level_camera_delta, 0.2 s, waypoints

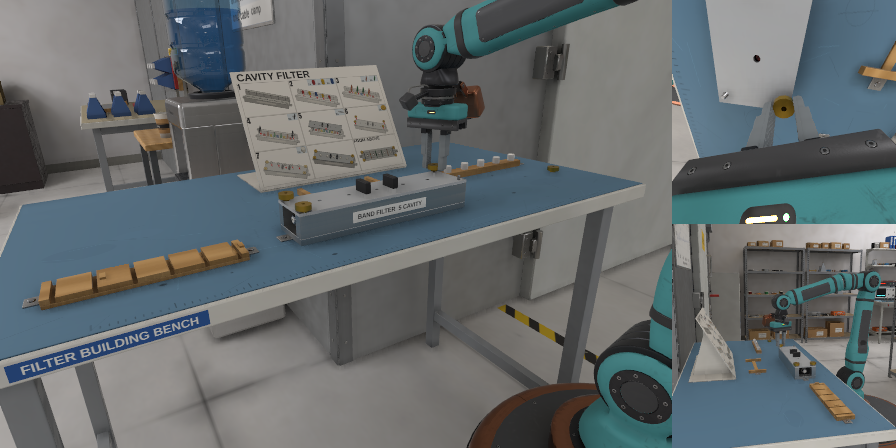R 199 218 912, 0 100 0, -77 0 64, 25. Camera 295, -1 36 93, 100 4 0

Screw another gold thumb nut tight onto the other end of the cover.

R500501500500562500475
